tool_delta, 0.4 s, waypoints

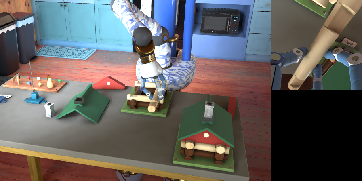R 92 573 1117, 26 96 -13, 93 -29 -24, 33, tips 0 -28 147, 19 14 145, -19 14 145. Base. Camera 710, 0 44 90, 100 0 0

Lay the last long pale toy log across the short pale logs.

R625417467501501499485t500508498i497495499m503496499 B500500500
